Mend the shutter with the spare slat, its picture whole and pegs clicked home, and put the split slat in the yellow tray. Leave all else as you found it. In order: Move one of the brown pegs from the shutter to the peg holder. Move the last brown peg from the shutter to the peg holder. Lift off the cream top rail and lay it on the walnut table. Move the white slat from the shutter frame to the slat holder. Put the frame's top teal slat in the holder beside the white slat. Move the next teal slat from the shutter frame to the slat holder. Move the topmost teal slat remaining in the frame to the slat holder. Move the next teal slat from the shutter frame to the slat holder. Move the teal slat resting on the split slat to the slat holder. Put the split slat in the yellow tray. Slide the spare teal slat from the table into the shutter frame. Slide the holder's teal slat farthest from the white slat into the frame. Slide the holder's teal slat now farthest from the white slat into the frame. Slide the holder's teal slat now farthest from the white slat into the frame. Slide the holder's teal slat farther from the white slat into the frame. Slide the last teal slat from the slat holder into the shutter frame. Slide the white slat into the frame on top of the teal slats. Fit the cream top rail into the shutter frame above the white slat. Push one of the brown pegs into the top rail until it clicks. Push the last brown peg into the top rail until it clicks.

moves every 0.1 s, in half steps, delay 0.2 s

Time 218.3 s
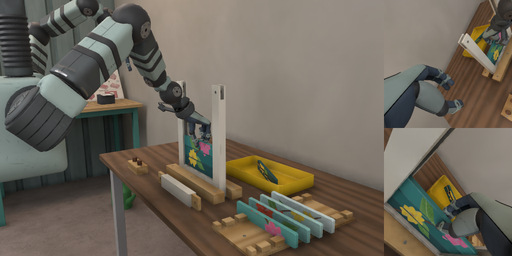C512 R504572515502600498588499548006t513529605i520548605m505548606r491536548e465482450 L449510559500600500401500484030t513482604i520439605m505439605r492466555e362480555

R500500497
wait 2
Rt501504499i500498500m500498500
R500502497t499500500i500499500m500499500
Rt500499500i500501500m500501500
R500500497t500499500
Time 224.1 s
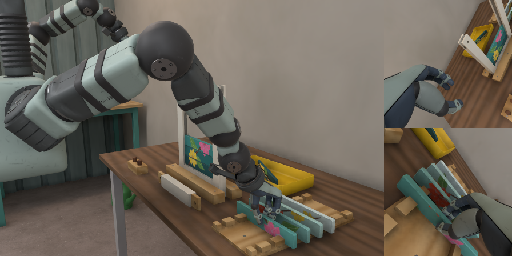C512 R541599436500600500587500549006t512528604i520547605m505547605r492534550e489499384 L449510559500600500401500484030t513482604i520439605m505439605r492466555e362480555

hold
R497498500
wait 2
R497474500
R497446500
R497416500
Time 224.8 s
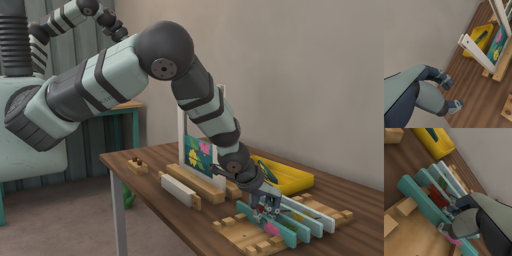C512 R540598436500600500587500549006t512528604i520547605m505547605r492535549e489499384 L449510559500600500401500484030t513482604i520439605m505439605r492466555e362480555

R497398500
R497386508
R497386515
R496386522e462454507
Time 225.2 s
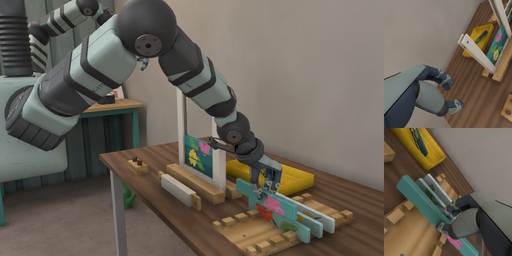C512 R540580437500600500587500549006t512528604i520547605m505547605r492535549e483490382 L449510559500600500401500484030t513482604i520439605m505439605r492466555e362480555

R496388526t500507498i498496499m500497499r500501499
R496390526
R494386528
R494388528
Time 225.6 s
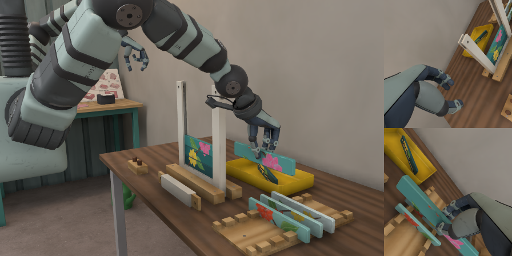C512 R540556442500600500587500549006t512528604i520547606m505547605r492535548e474480382 L449510559500600500401500484030t513482604i520439605m505439605r492466555e362480555

R494388528
R492390531
R487394538
R479404552
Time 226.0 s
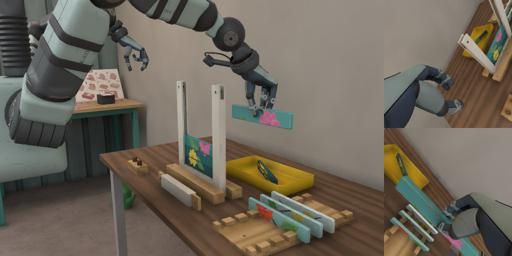C512 R539532448500600499587500549006t512528604i519547606m505548606r492536548e466471388 L449510559500600500401500484030t513482604i520439605m505439605r492466555e362480555

R469416566
R458438581501500498500
R451460591
R446480594
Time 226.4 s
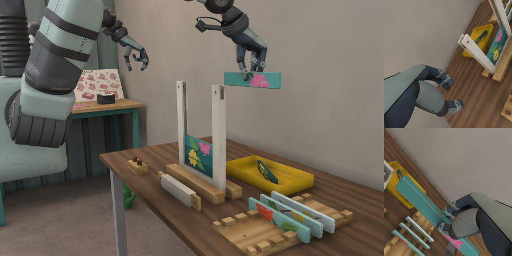C512 R534513460500600499587500549006t512528604i519547606m505548606r492536548e460464398 L449510559500600500401500484030t513482604i520439605m505439605r492466555e362480555

R445490596
R445498596
R444498597
R444498597502500501500
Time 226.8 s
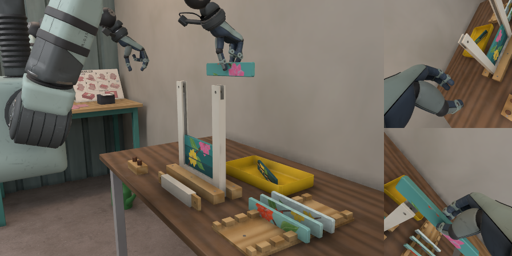C512 R522509481500600499587500549006t512528604i519547606m505548606r492536548e456462412 L449510559500600500401500484030t513482604i520439605m505439605r492466555e362480555

R443498595
R444502593
R449506587
R463516567
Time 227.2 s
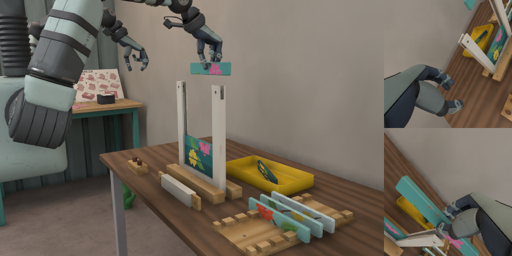C512 R510510502500600499587500549006t512528604i519547606m505548606r492536548e451462427 L449510559500600500401500484030t513482604i520439605m505439605r492466555e362480555

R476520542
R490514517
hold
R500498497
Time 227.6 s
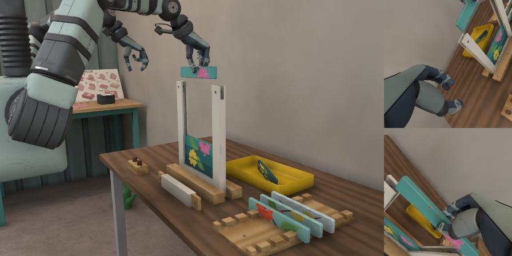C512 R503513516500600499587501549006t512528604i519547606m505548606r492536548e448466439 L449510559500600499401500484030t513482604i520439605m505439605r492466555e362480555

hold
R500500497501500498500
R502506497502502497500
R504512495504502498500e515504496
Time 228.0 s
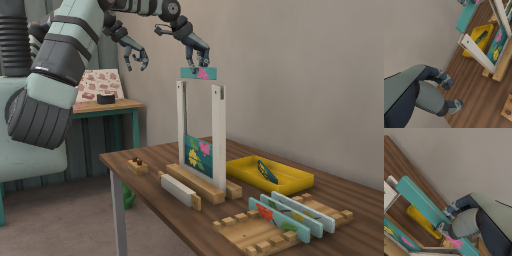C512 R503513516500600500587500549006t512528604i519547606m505548606r492536548e448466440 L449510559500600500401500484030t513482604i520439605m505439605r492466555e362480555

R502510494
hold
hold
hold
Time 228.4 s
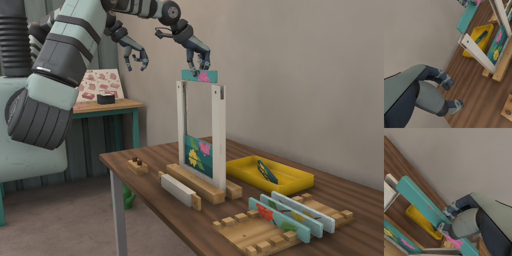C512 R504515516501600502587499548006t512528604i519547606m505548606r492536548e450466439 L449510559500600500401500484030t513482604i520439605m505439605r492466555e362480555

hold
hold
R501500496
R502500494
hold
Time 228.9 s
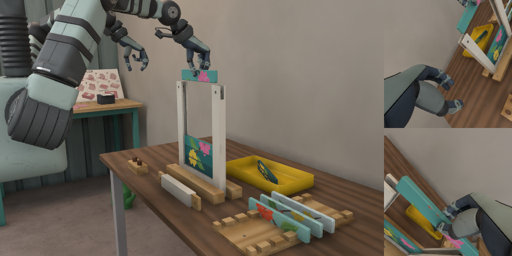C512 R504515516501600501587498549006t512528604i519547606m505548606r492536548e450466439 L449510559500600500401500484030t513482604i520439605m505439605r492466555e362480555

hold
hold
R497498498500502500500
R496498499
R498500499
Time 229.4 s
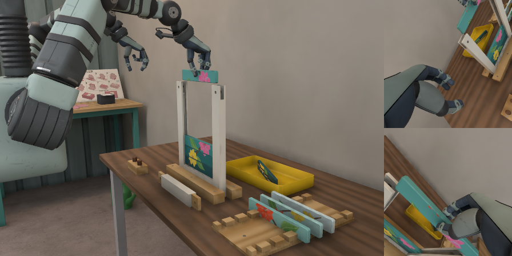C512 R504515516501600501588499548006t512528604i519547606m505548606r492536548e450466438 L449510559500600500401500484030t513482604i520439605m505439605r492466555e362480554

R500502497
R500506497
R498506496
R498508496
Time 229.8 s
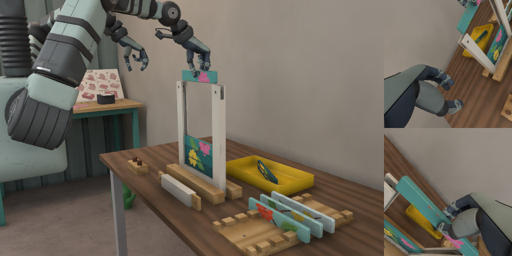C512 R504516516501600501588499548006t512528604i519547606m505548606r492536548e450466439 L449510559500600500401500484030t513482604i520439605m505439605r492466555e362480554

R500506497
hold
R500500497
hold
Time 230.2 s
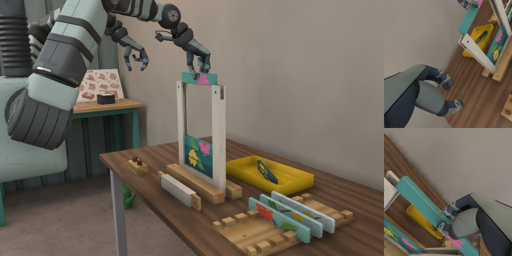C512 R504518516501600501588499548006t512528604i519547606m505548606r492536548e451467439 L449510559500600500401500484030t513482604i520439605m505439605r492466555e362480555

hold
R498516496
R500536497
R500550497
R500554497
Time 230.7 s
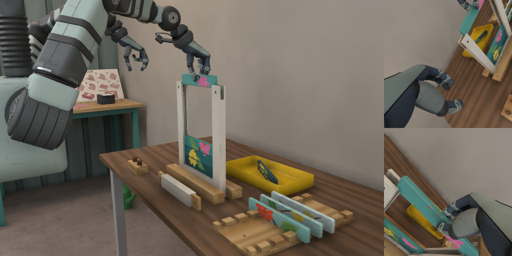C512 R504520516501600501588499548006t512528604i519547606m505548606r492536548e451467439 L449510559500600500401500484030t513482604i520439605m505439605r492466555e362480554

R500566497
R500578497500500500500
R501592498
R501600498
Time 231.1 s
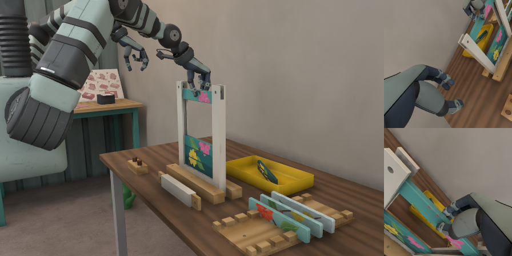C512 R504534516501600501588499548006t512528604i519547606m505547606r492536548e455468439 L449510559500600500401500484030t513482604i520439605m505439605r492466555e362480555

R501600498
R501592498
R501570498
R500546497
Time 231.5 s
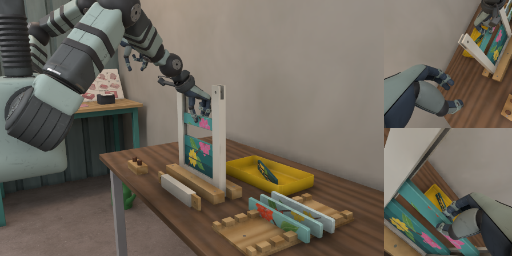C512 R504555516501600501588499548006t512528604i519546606m505547605r492536548e461474443 L449510559500600500401500484030t513482604i520439605m505439605r492466555e362480555

R500522497
hold
hold
R501500498t500505499i500498499m500498499
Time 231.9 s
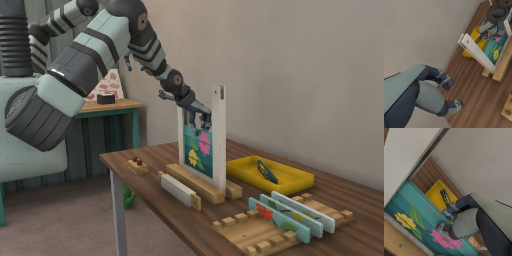C512 R504563516501600501588499548006t512527605i519546605m505547605r492536548e464478446 L449510559500600500401500484030t513482604i520439605m505439605r492466555e362480555

Rt500502500i500499500m500499500
R500500497t500499500i500501500m500501500
hold
R500496497i500501500m500502500
R500490497t500499500i500502500
R500470497t500497500i500504500m500504500
R495450494t501495499i500508500m500507500r500499502
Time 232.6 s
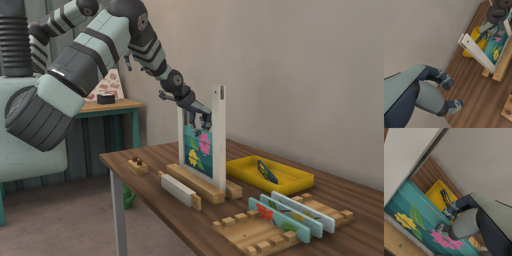C512 R504563516501600501588499548009t511525605i519547605m505548605r492536548e464478446 L449510559500600499401500484030t513482604i520439605m505439605r492466555e362480555

R484442474498498499500t501496500r500499504
R473450448497496500500t501499500r500498505
R462472420t501502500i501502500r500499505
R459496400e501466421
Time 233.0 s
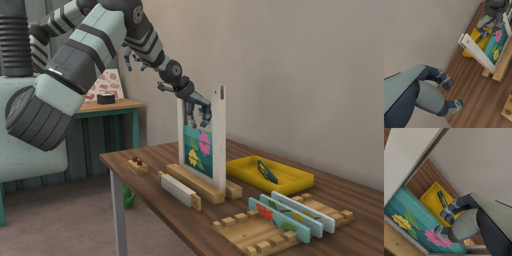C512 R503555514501600501588499548020t512521604i519553605m505554605r492535550e461474442 L449510559500600499401500484030t513482604i520439605m505439605r492466555e362480554

R472514393r500500502
R490526391
R514536396r500500501
R534542403
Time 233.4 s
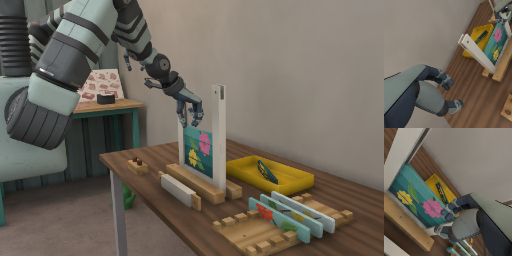C512 R496553495501600500587499549020t513523604i520555605m505555605r492534554e460466425 L449510559500600500401500484030t513482604i520439605m505439605r492466555e362479555

R548546407
R555546409
R564542413
R571538420
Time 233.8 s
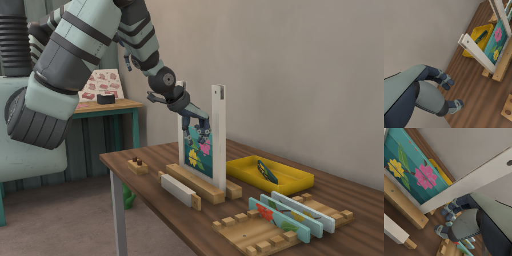C512 R502561474501600500587499549019t513523604i520555605m505555605r492534555e467468410 L449510559500600499401500484030t513482604i520439605m505439605r492466555e362480555

R582534429e540548435
R589528436497500500500e536550444
R595524441
R595522445
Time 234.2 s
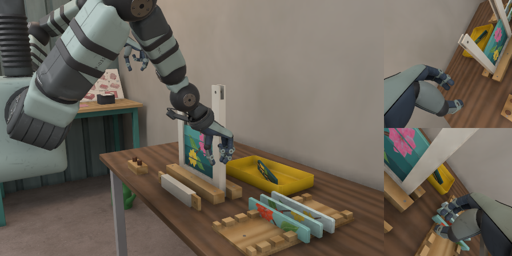C512 R517569458500600501587499549019t513523604i520555605m505555605r492534555e476476394 L449510559500600500401500484030t513482604i520439605m505439605r492466555e362480555

R593524447
R589530449
R570548462
R545564476
